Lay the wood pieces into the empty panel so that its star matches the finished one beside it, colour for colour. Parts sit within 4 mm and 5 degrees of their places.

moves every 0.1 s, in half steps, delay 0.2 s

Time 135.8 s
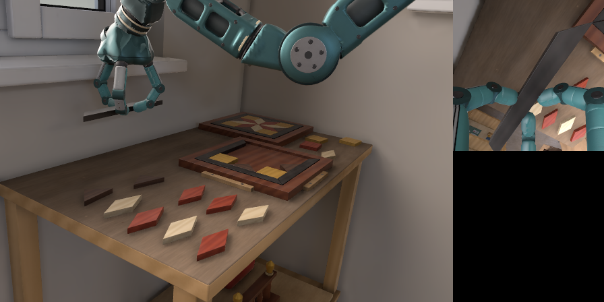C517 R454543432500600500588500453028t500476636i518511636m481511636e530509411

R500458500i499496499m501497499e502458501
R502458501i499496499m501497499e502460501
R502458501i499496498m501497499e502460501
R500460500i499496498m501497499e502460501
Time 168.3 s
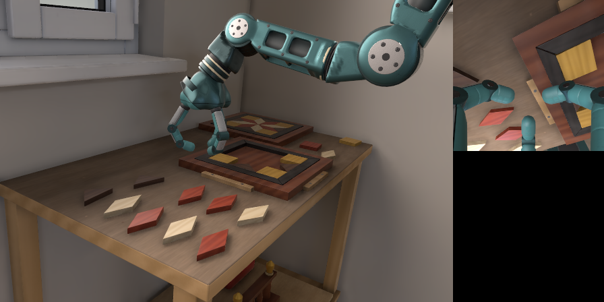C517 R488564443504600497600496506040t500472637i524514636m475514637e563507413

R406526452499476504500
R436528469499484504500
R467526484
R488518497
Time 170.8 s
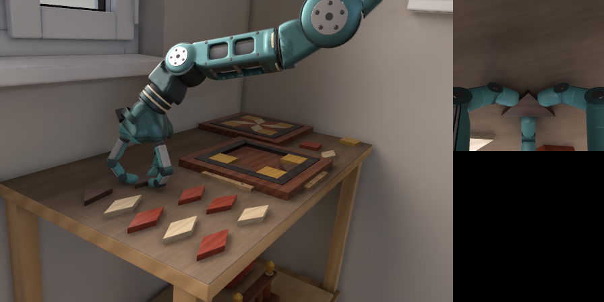C517 R464578431501600498597499525027t500478636i519511636m481511636e538495416

R500474500t500502499
R510464509502482501500
R522454523501452502500
R534456535501426502500
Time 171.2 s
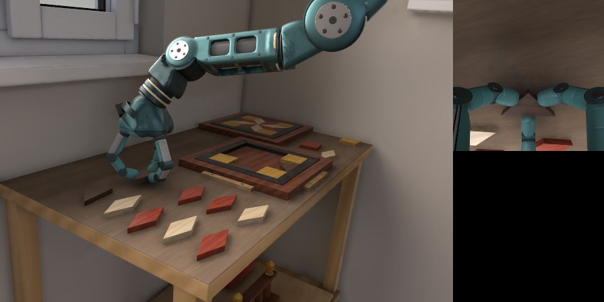C517 R464574431501600499597499526027t500478636i519511636m481511636e539496416

R538464540503414503500
R538474542504410501500
R538482542506410502500
R540486541510412507500
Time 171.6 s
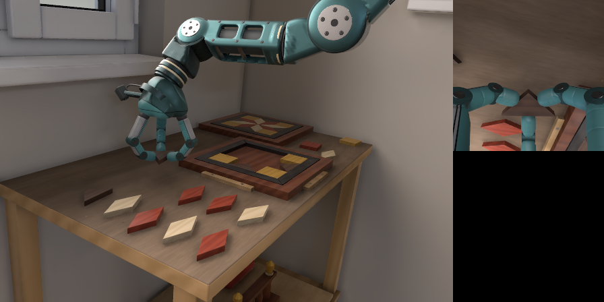C517 R471566438499600501571500571027t500478636i519511636m481511636e542497420

R541490537516416515500
R542494535524420524500
R540496535531424528500
R540498535539424524500
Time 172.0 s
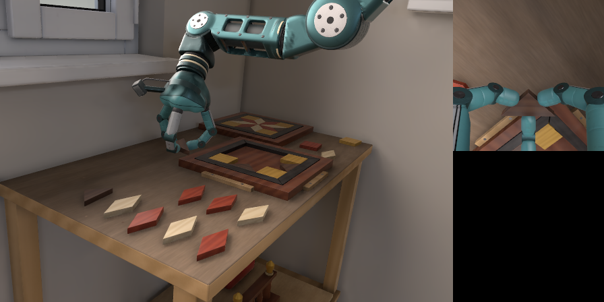C517 R478564446488599508517494598027t500478636i519511636m481511636e543496425

R537498536544424515500
R537498536543422502500
R539500538542422491500
R538502540542422485500
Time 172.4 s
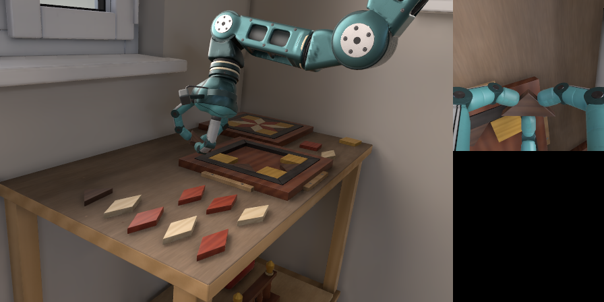C517 R486563454466591521467467588027t500478636i519511636m481511636e554503421

R538504540541424481500
R538504540540424476500
R540506541539424474500
R538508542532422470500
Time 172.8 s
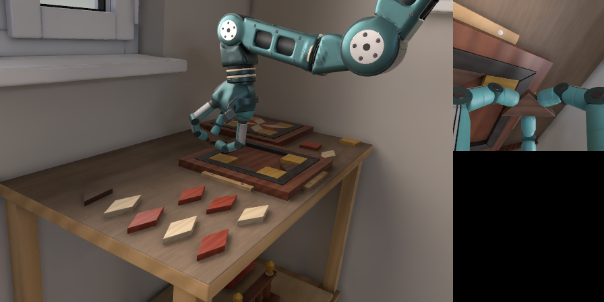C517 R494563463461588527424453545027t500478636i519511636m481511636e558505419

R536512540524422461500
R532514541509426455500
R529518538492430450500
R522522533486442456500
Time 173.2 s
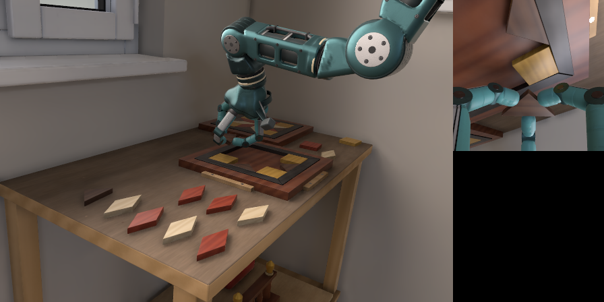C517 R502565471468592524405470488027t500478636i519511636m481511636e559505418

R516528523489456472500
R511524512495474488500
hold
R502500499502498501500
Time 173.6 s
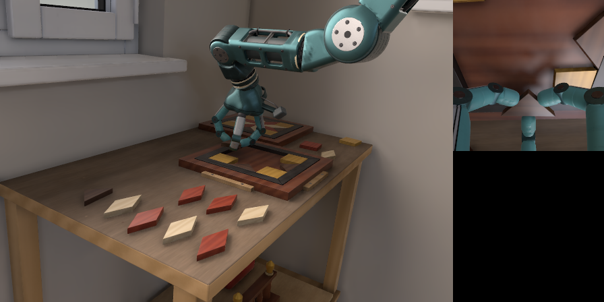C517 R507570477487599508411492454027t500478636i519511636m481511636e552500425

hold
hold
R498504499502502499500
R499508498504504499500
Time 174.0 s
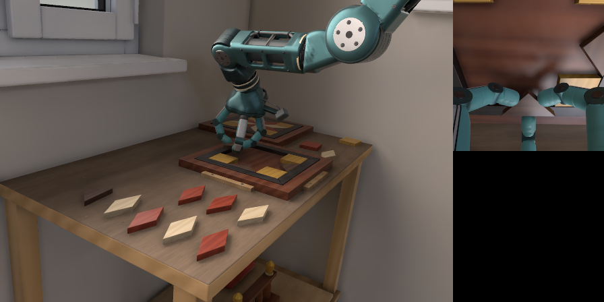C517 R508571477487599508413492452027t500478636i519511636m481511636e552501425

R499508498
R501508498
R500506500t500501500i498500500m503499498
R500506500
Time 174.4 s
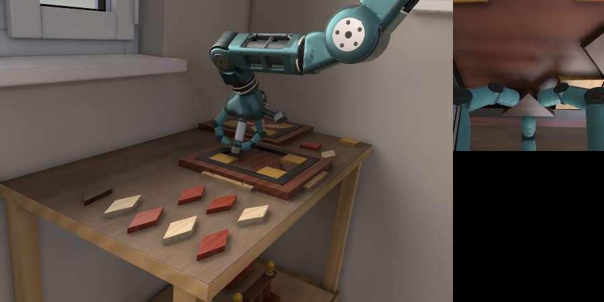C517 R508572476487599511412494454027t500478636i519511636m481511636e552501424

hold
hold
Ri499500499m502499499
Rt500501500i499500500m501500500
